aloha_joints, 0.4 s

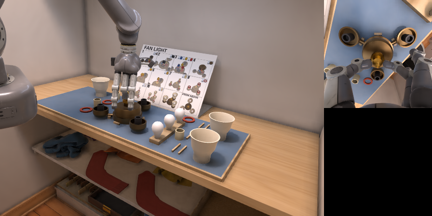R joints -49 37 -38 114 22 47 109, 526 154 112, 0 0 -100, -66 -75 0, 26, tips 0 -27 158, 30 94 177, 0 22 160, -30 95 176. Torso joints 789. Base. Camera 77 -646 440, 57 73 -38, 80 -60 6
[-0.859, 0.641, -0.655, 1.991, 0.381, 0.824, 1.903, 0.17, 0.000, -0.027, 0.158, 0.030, 0.094, 0.177, 0.000, 0.022, 0.160, -0.030, 0.095, 0.176, 0.789, 0.000, 0.000, 0.000]

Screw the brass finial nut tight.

[-0.673, 0.580, -0.422, 1.987, 0.180, 0.757, 1.205, 0.18, 0.000, -0.027, 0.158, 0.030, 0.115, 0.164, 0.000, 0.024, 0.160, -0.030, 0.116, 0.163, 0.790, 0.000, 0.000, 0.000]
